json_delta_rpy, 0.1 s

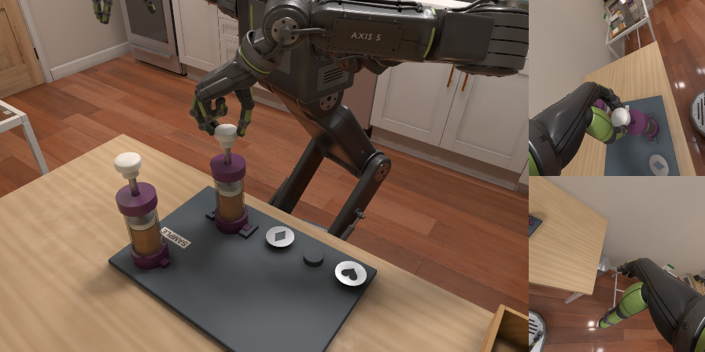R 355 -209 323, -1 0 -100, 100 0 -1, 96, tips 15 -12 123, 21 106 124, 4 106 125, -13 107 122, -28 104 102. L 386 244 239, 1 0 -100, -64 77 -1, 34, tips 14 -19 124, 24 -66 125, 6 -68 125, -10 -43 55, -22 -42 51. Base. Camera 711 787 615, -48 -63 -61, -80 60 0

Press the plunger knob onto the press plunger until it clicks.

{"left": {"position": {"x": 0.5, "y": 0.3, "z": 1.7}, "index": {"index_x": -0.4, "index_y": -1.5, "index_z": 0.3}, "middle": {"middle_x": 0.1, "middle_y": -1.4, "middle_z": 0.3}}}
